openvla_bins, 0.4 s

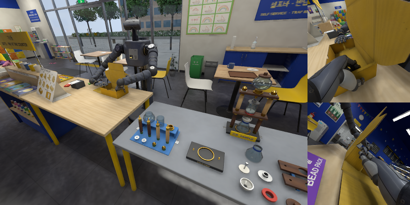R -565 -143 1494, 56 82 3, 58 -37 -72, 29, tips 56 104 74, 26 142 98, 4 153 102, -17 144 99, -39 123 85. L -317 -117 1341, 26 53 81, 80 35 -49, 15, tips 16 -31 124, 22 -60 125, 5 -61 124, -12 -63 121, -28 -60 109. Base. Camera 1394, -4 -86 -51

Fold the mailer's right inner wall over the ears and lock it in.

128 128 128 128 128 128 73 128 128 128 128 129 127 128 128 128 128 130 125 128 128 128 128 133 131 138 131 123 0 128 127 127 128 128 128 128 127 128 128 130 128 129 128 129 128 128 128
